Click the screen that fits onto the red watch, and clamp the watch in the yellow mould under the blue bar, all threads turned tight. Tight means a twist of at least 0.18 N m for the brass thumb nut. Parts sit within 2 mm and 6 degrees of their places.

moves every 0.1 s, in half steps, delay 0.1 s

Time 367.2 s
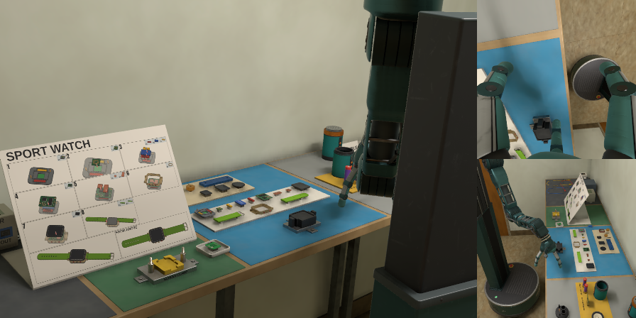C518 R595654642501600501501501400148t500416653i573542653m427542653e580609561

hold
R494496500504498500500
R485488500513496499500
R470478495524494497500
R451466492536492494500
R432452487542488496500
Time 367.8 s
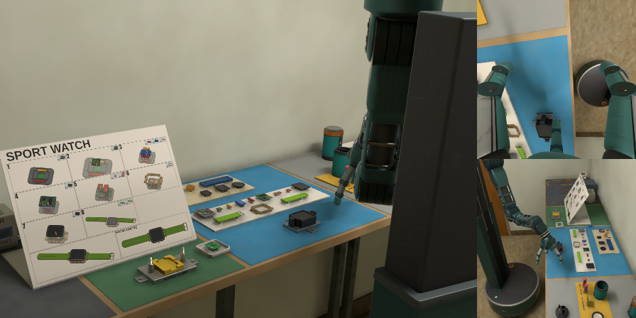C518 R590650643503599515505515401148t500416653i573542653m427542653e578611555

R420440483544482497500
R413438481538480498500
R409440478526478500500
R409442477516476502500
R408444475509474501500
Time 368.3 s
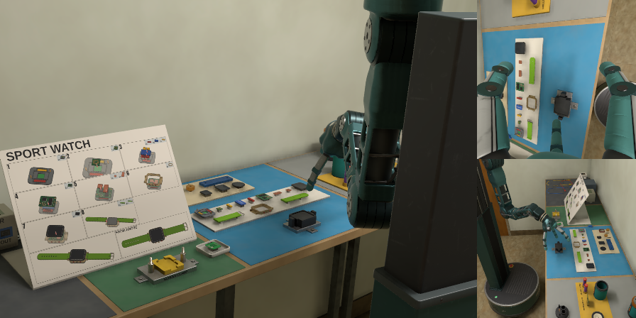C518 R567634638499588547522546414148t500416653i573542653m427542653e572616536

R412448475504474500500
R424456477500478500500
R441466483497484499500
R461476490497488499500
R478488494
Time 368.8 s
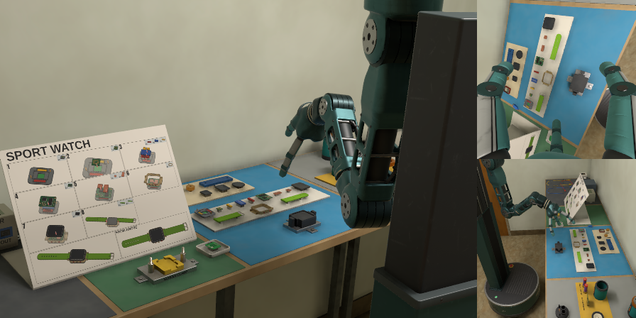C518 R546622632490587548539548421148t500416653i573542653m427542653e570616536

hold
hold
hold
B500500496
R500500500500498500500 B500500485
B500500470
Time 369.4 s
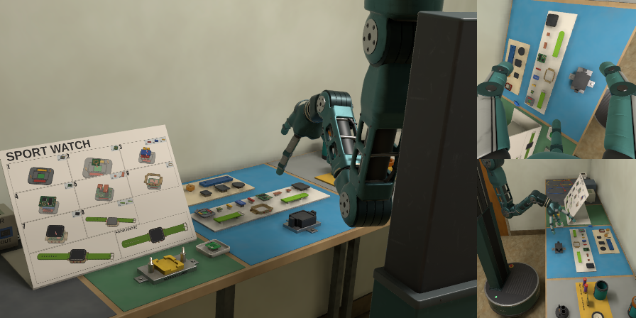C518 R545621631490588547540547421148t500416653i573542653m427542653e569616537

R503500501 B500500457
B500500446
R503498501 B500500437
R503498501500502500500 B500500430
B500500427
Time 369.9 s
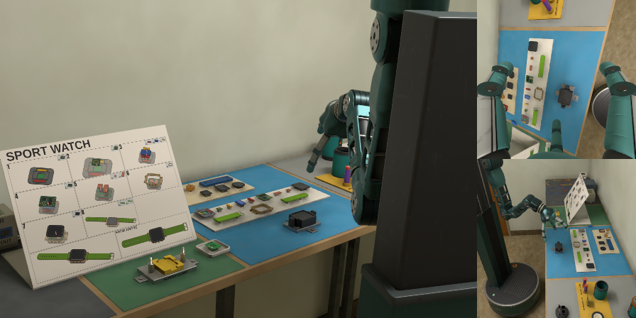C518 R571621636499588548524547415148t500416653i573542653m427542653e575616539

B500500428
B500500431
B500500438
B500500447
B500500458
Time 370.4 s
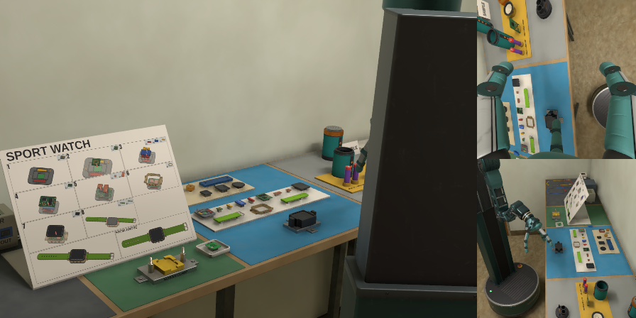C518 R605621634512588547501547412148t500416653i573542653m427542653e583616539

R497500499 B500500471
B500500486
R496500502500498500500 B504500493
B514500488
R499502503500500500500 B528499477
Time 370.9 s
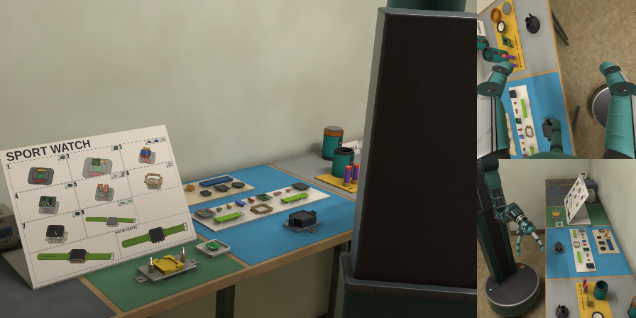C518 R614620633515587546494547412148t500416653i573542653m427542653e587616539

R503506507 B540499465
B550498457
B557498451
B560497448
R502498499 B560497447
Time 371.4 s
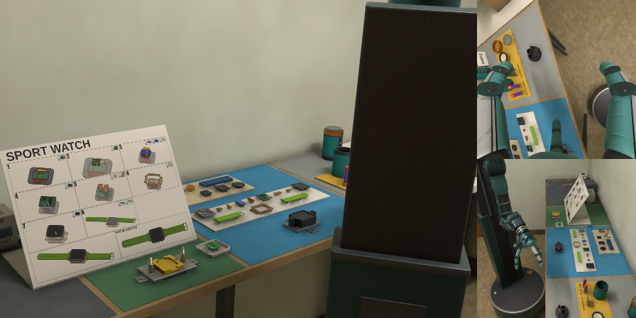C518 R637621652522587543481547414148t500416653i573542653m427542653e594616560

B556497451
B549498458
B539499467
B528499477
B514499487
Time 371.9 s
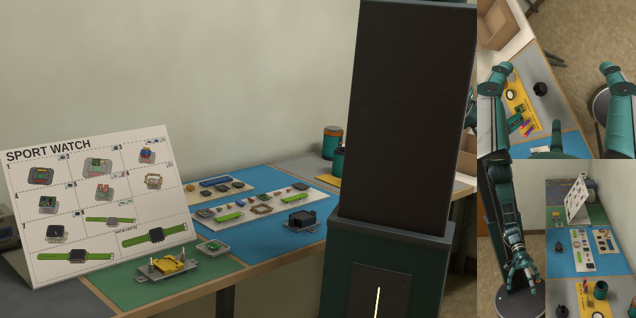C518 R665621668528588539467547418148t500416653i573542653m427542653e608616586

R493496494
hold
hold
hold
hold
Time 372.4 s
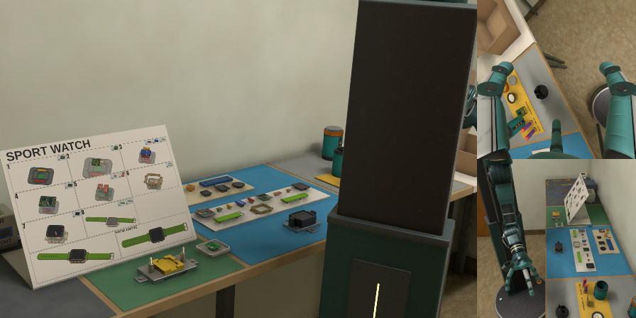C518 R666620667529587539466548419148t500416653i573542653m427542653e610616588

hold
hold
hold
hold
B500500500
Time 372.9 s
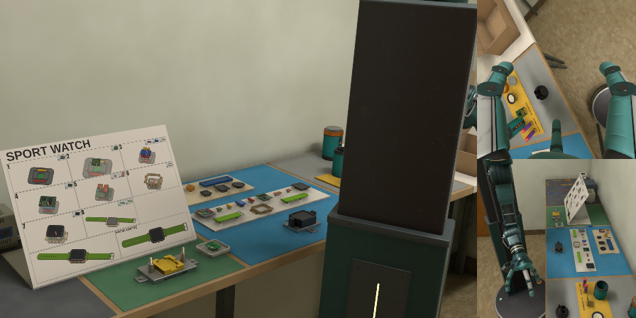C518 R667621668529587539466547419148t500416653i573542653m427542653e610616588

B500500502
B501500507
B503500515
B504500524
B505500532
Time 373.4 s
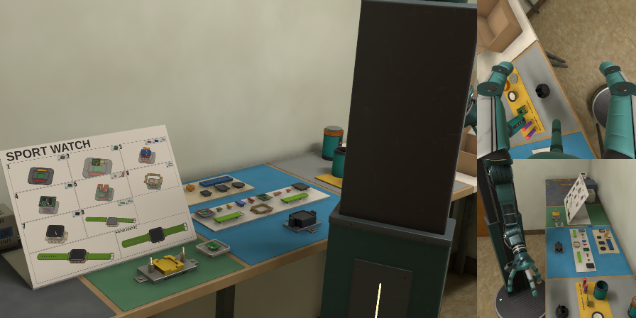C518 R664621671528587540468547418148t500416653i573542653m427542653e610616589

R499500503 B506500538
B508500544
R498500501 B509500550
B510500556
B510501562
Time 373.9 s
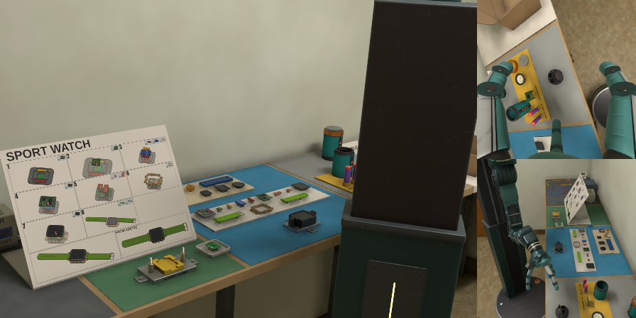C518 R646621684521587544482547414148t500416653i573542653m427542653e607616595

R498500501 B511501567
B512501571
B513501575
B514501579
B514501581
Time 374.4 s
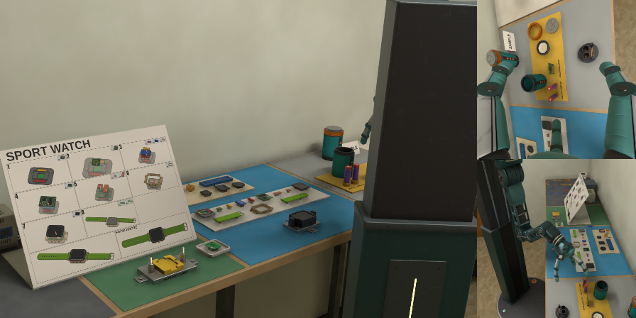C518 R614621700509587548505547412148t500416653i573542653m427542653e599616603

B514501583
B514501585
B515501585
B515501584
B514501584
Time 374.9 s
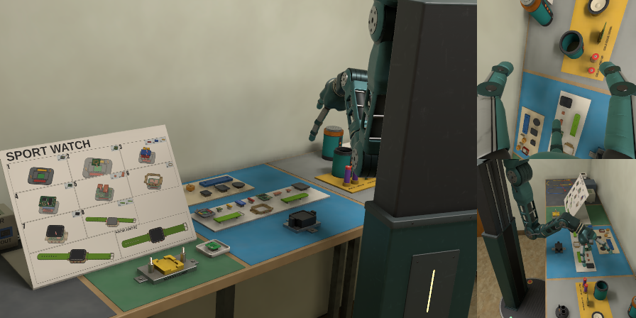C518 R571621706494587548532547418148t500416653i573542653m427542653e588616610

B514501582
B514501579
B513501577
B512501573
B512501568
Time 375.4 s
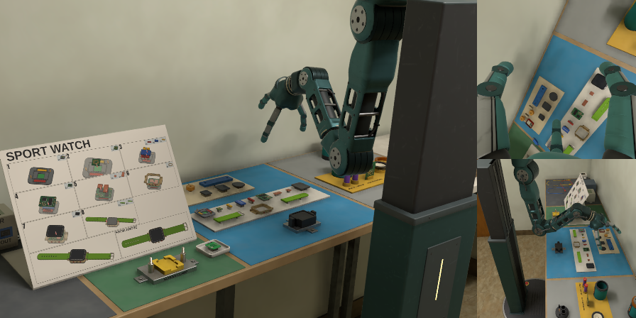C518 R531621700480588544555547431148t500416653i573542653m427542653e575616613

B511501563
B510501558
B509501551
B508501544
B507501538
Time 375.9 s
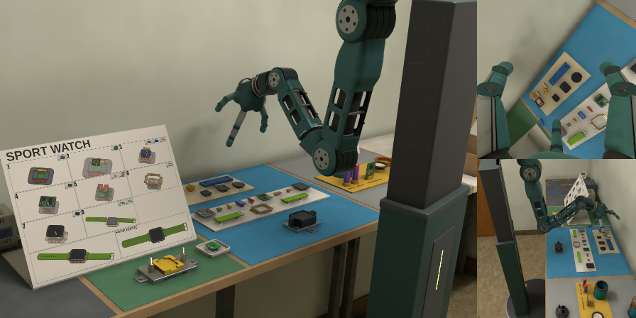C518 R503621688471588539569547445148t500416653i573542653m427542653e565616612

R503500501 B506501531
B504500524
B503500517
R503500501 B502500510
hold
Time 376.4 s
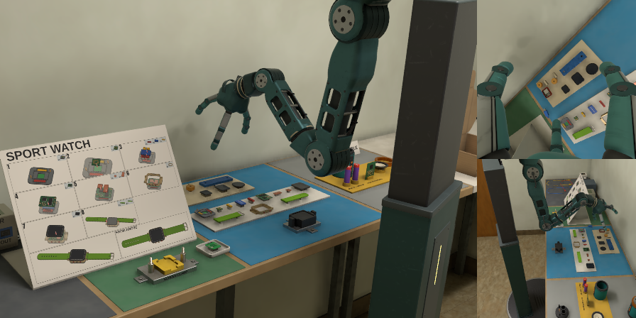C518 R492621681467587536574547452148t500416653i573542653m427542653e560616611

hold
B500500500
hold
hold
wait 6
R500504500502494495500t500502500i499499500m501499500
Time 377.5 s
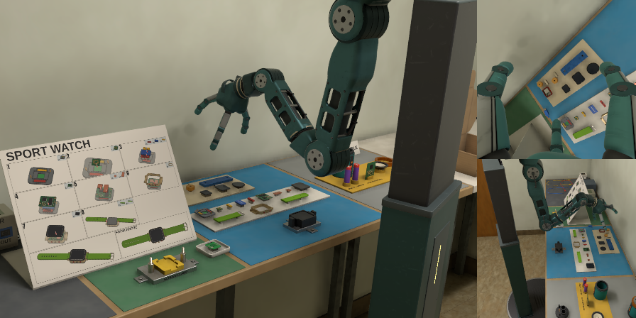C518 R492621681467587535574547452148t500416653i573542653m427542653e560616611

R499508503506484487500t500507500i494497500m506497500
R497514503511472478500t500512500i490494500m510494500
R497520503514462471500t500511500i490494500m510494500
R497522503518452465500t500508500i491495500m509495500
R496524506521444461500t500505500i491495500m509495500
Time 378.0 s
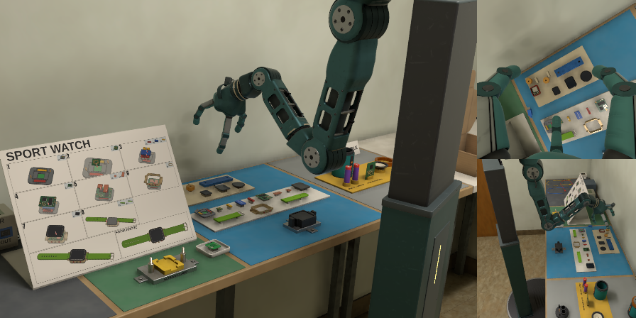C518 R491625681475590537591535477125t500429653i562536653m438536653e558615614

R496528506523438461500t500504500i491495500m509495500
R496526506522436463500t500506500i491495500m509495500
R498526505523434467500t500507500i491495500m509495500
R499526507524434469500t500508500i490494500m510494500
R499526507525434471500t500508500i490494500m510494500
